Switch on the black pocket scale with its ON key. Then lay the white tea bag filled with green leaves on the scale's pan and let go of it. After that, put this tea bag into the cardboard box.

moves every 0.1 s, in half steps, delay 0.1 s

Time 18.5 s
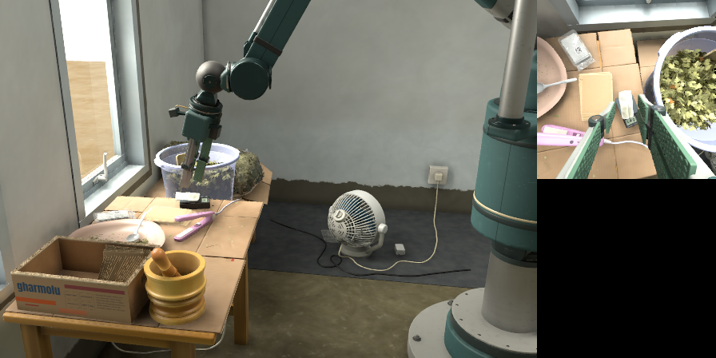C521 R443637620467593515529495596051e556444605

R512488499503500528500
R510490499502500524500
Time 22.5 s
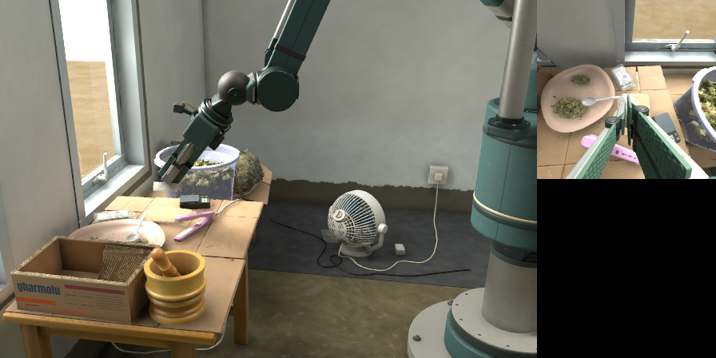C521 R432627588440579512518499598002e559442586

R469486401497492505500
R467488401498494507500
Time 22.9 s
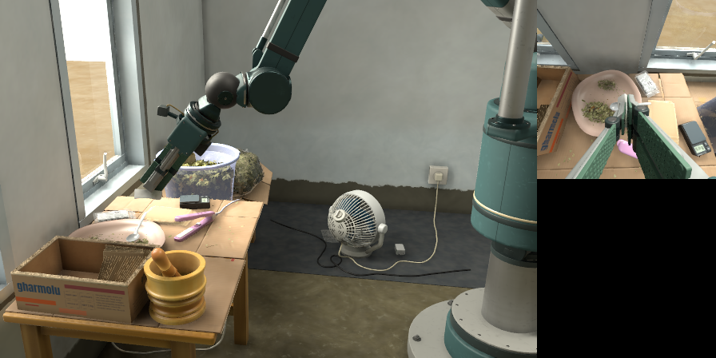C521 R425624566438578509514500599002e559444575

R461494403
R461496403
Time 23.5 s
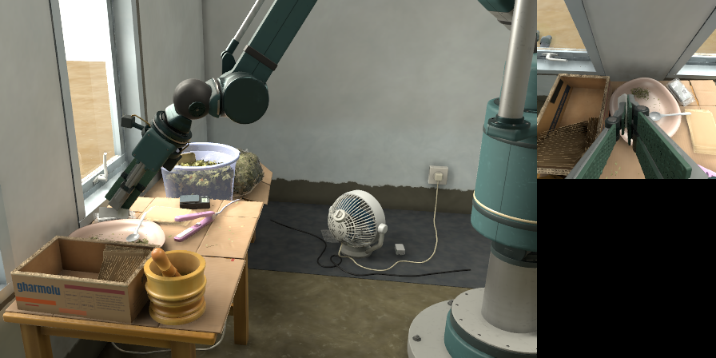C521 R412622533439579510516499599002e557452559

R460502405498502501500
R461502409498502501500
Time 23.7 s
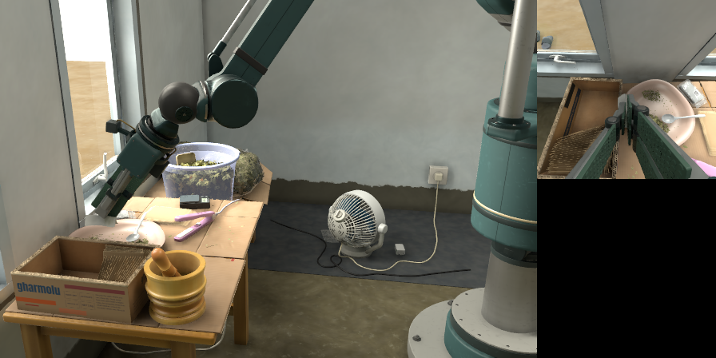C521 R408622523440580511517499599002e556457553

R464502421498502501500
R470500436
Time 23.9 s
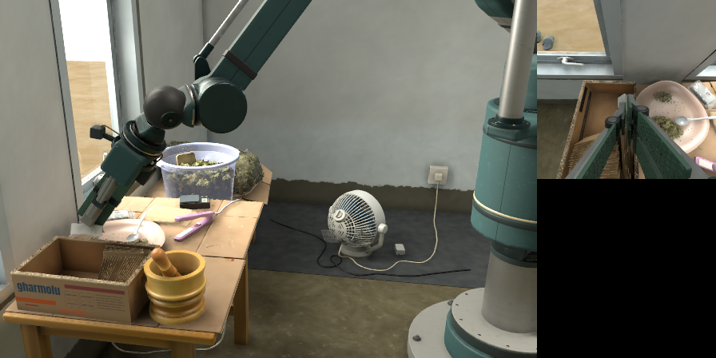C521 R404622513441580512519499598002e555461549

R478500450499500502500
R484500463
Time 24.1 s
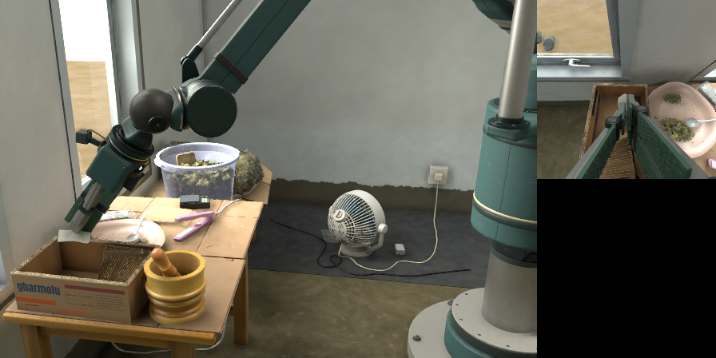C521 R401622506441580512519499598002e554464546

R492502479
R498500494
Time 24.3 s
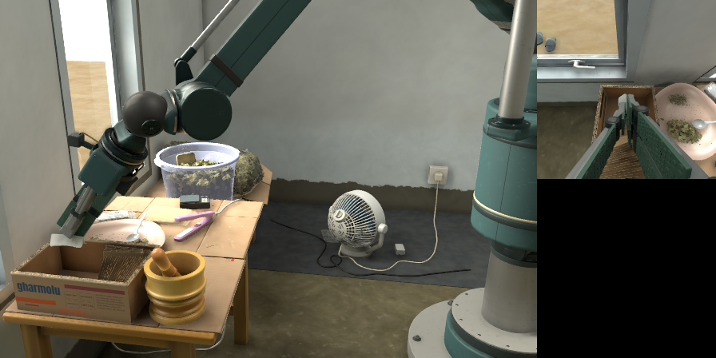C521 R399622502441580512520499598002e554466544

R501500502498500501500
R501500502
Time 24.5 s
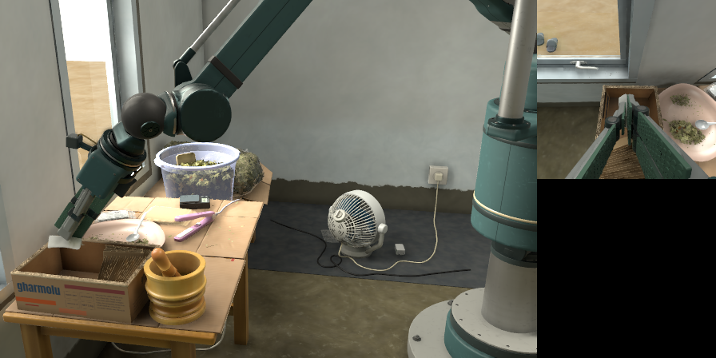C521 R399622502441580512519500598002e554465545

R498502501499500498500
R496512501498500494500
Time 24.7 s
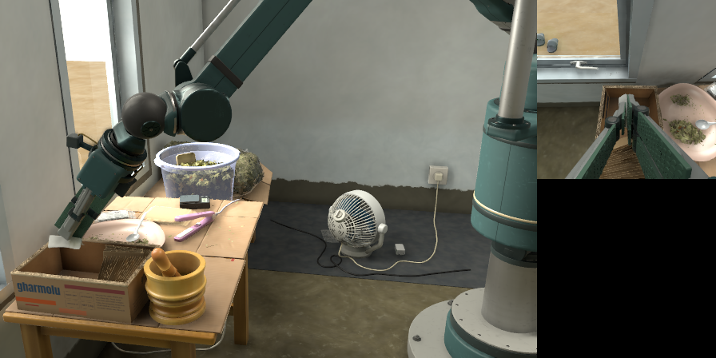C521 R399622502441580512519500598002e554466545

R493524504497500490500
R489532505496498485500
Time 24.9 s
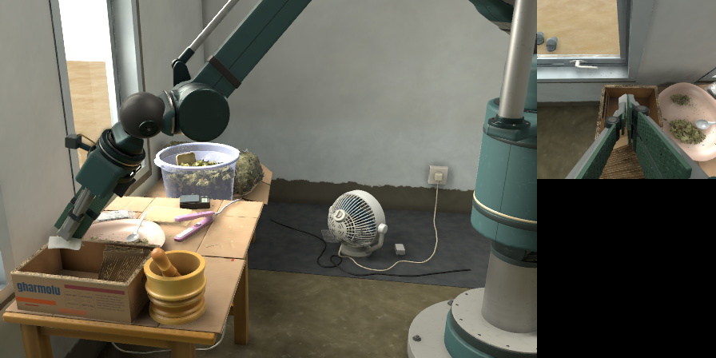C521 R399624502443582511520500598002e553468545

R487540506497498480500
R487554506495498481500
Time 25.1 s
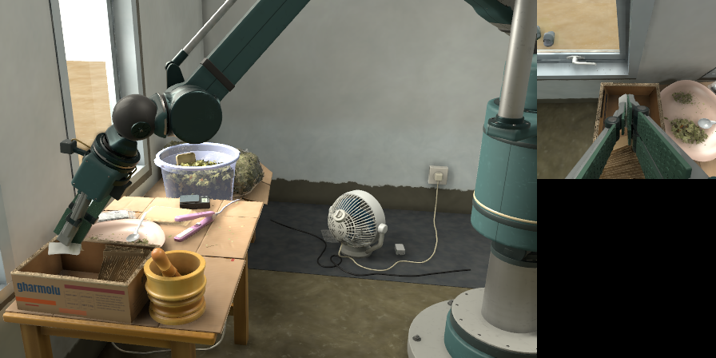C521 R397628503449585510519500598002e550472546

R485564506496498485500
R487562506497498488500
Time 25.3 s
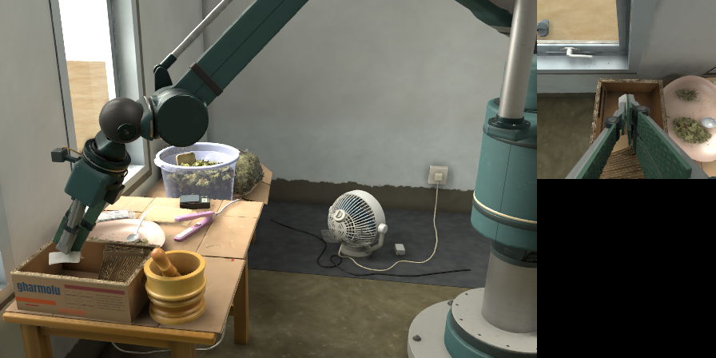C521 R396635504455589509519500598002e546479547

R492556502498500494500
R494548502
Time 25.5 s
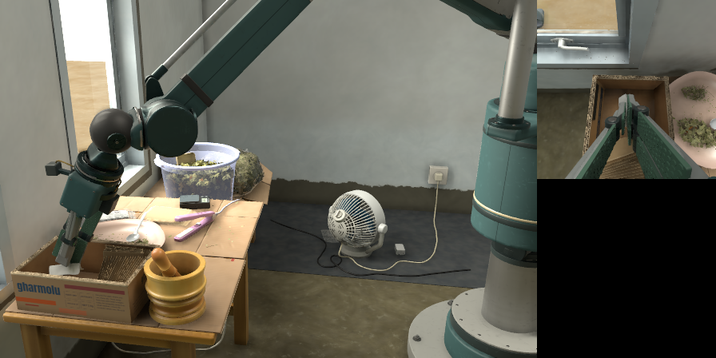C521 R394642504458591508518500598002e544484547

R494538502
R496526501
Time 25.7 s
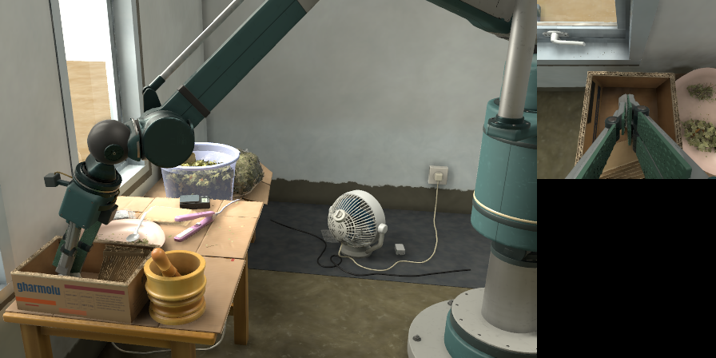C521 R394647504458590508518500598002e543488546

R498516501
R500508500
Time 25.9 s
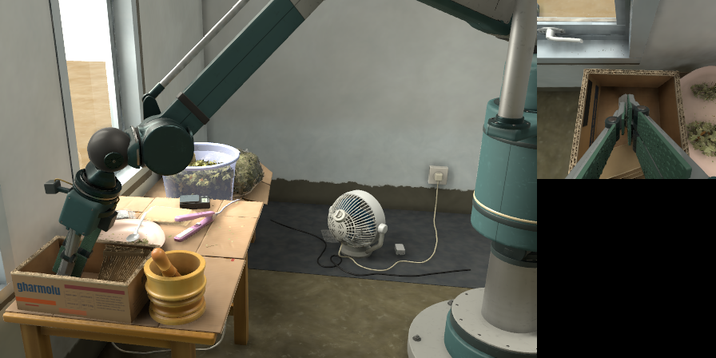C521 R393649504458590508518500598002e542490546

hold
hold
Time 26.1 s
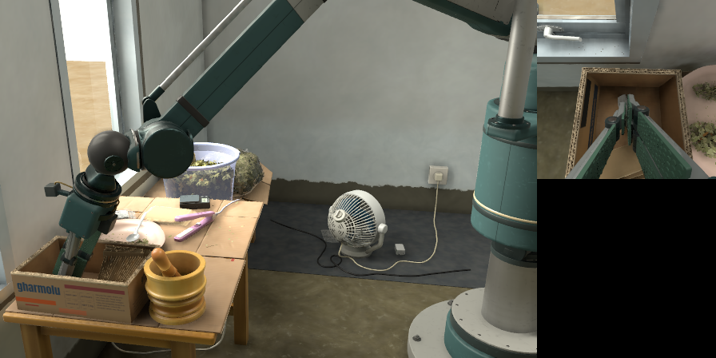C521 R393650504458590508518500598002e542490546

R500500500499500498536
hold
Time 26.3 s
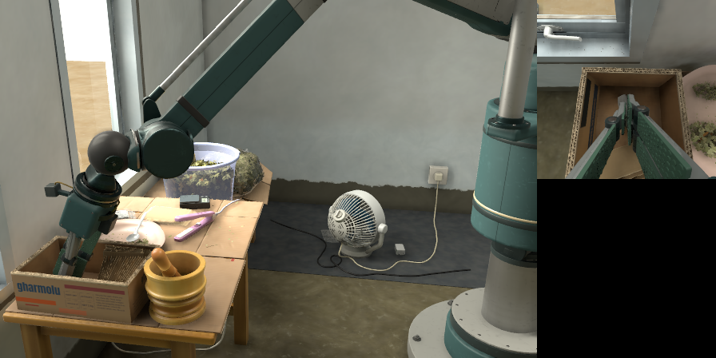C521 R393650504459591508518500598002e542490546

hold
hold
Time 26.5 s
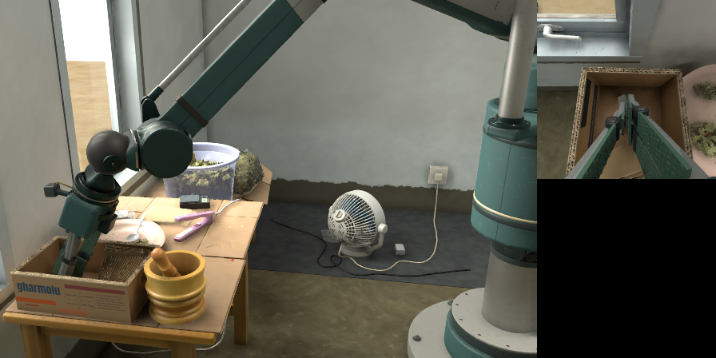C521 R393650504459591508518500598008e542490546

hold
hold
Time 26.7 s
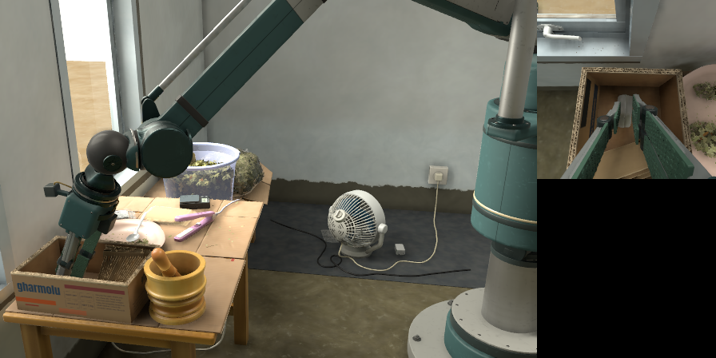C521 R393650504459591508518500598039e542490546

R500496500
R502478499
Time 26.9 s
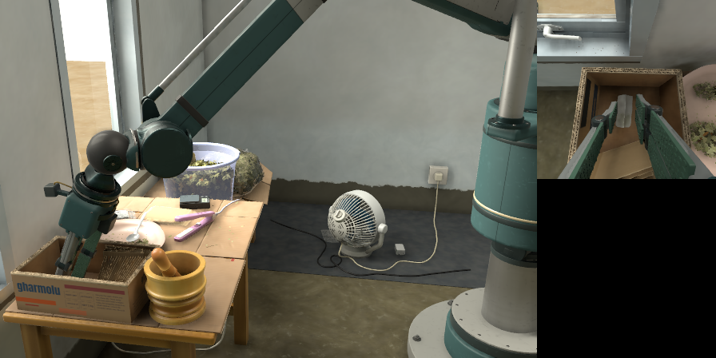C521 R393650504459591508518500598039e542490546

R508458500501500502500
R512440499501500504500
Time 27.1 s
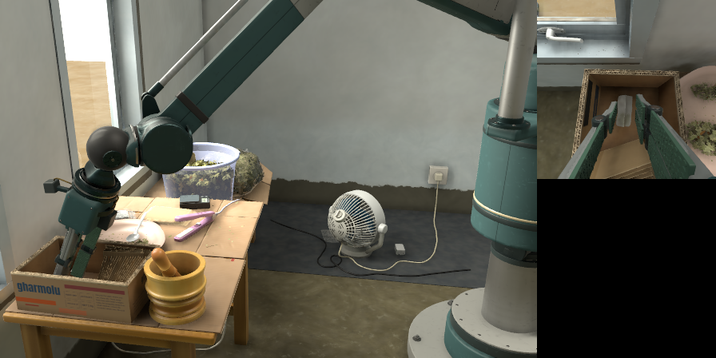C521 R394645504458591508518500598039e543486547

R515428496502500506505
R521414494501500510500
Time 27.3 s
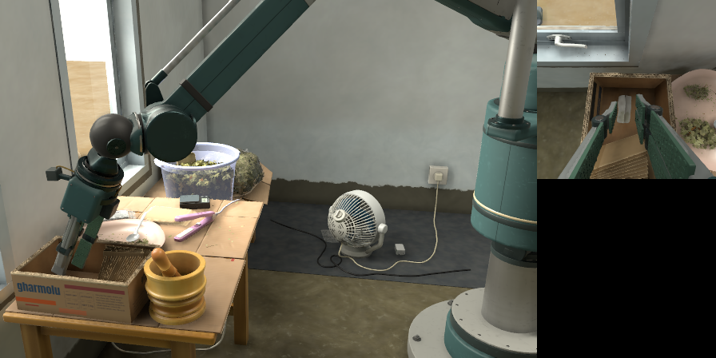C521 R396637504456590508518500598039e546478547

R528406495502500516509
R528412495505500519500
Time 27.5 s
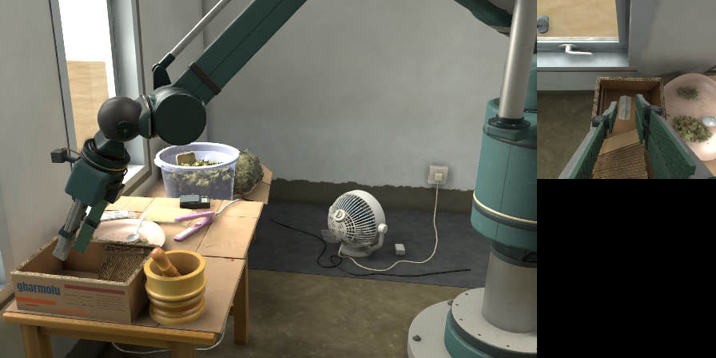C521 R399626503451587508518501598040e551468547

R526428495505500519510
R522444496505500517500
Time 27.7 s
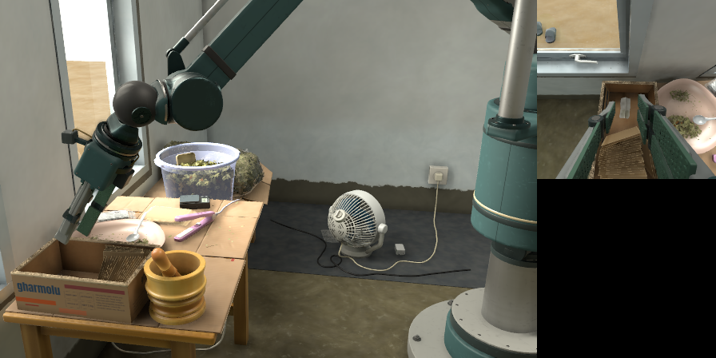C521 R402618503445583510518501598050e556461547

R515458496504500515500
R507478496
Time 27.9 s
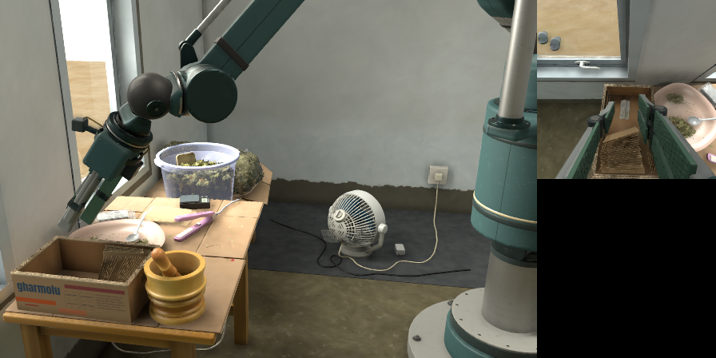C521 R404613502440579510518500598050e559456546

R502494499
hold
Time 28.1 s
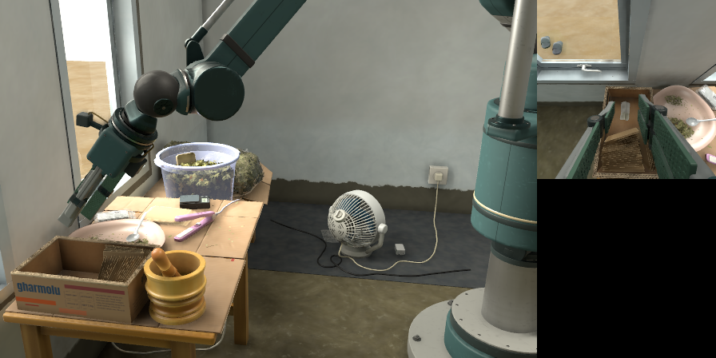C521 R404612502440579511518500598050e560456546

R500500500
hold
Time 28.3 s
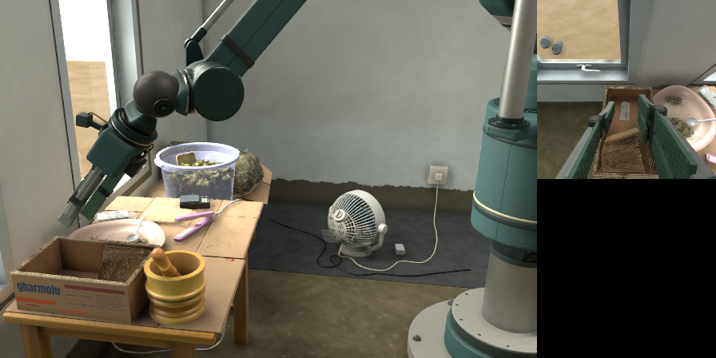C521 R404612502440579511518500598050e560456546

hold
hold
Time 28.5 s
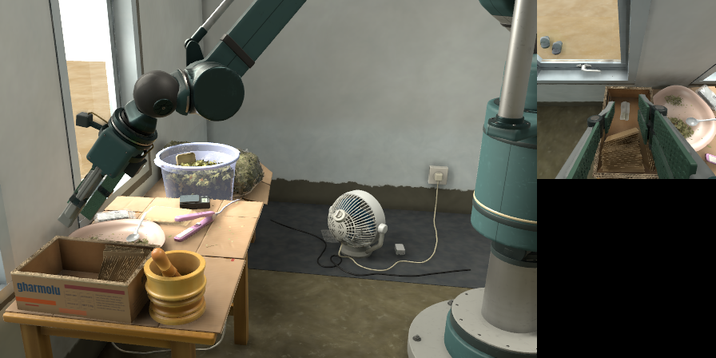C521 R404612502440579511518500598050e560456546

hold
hold
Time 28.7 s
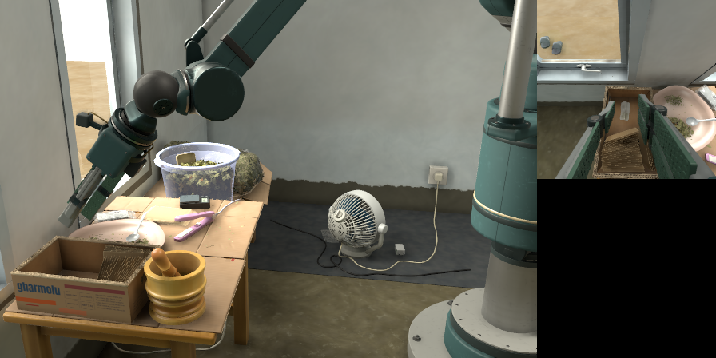C521 R404612502440579511518500598050e560456546

hold
hold
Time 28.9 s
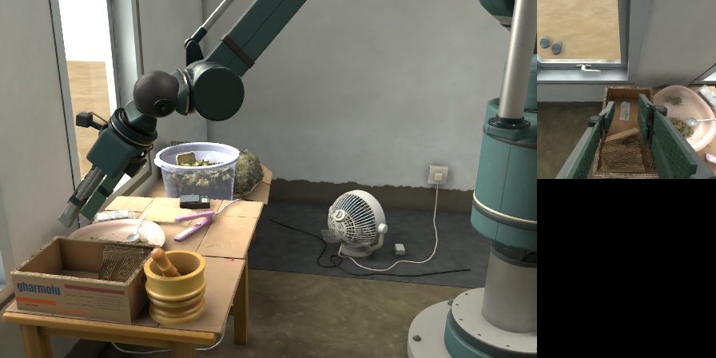C521 R404612502440579511518500598050e560456546

done
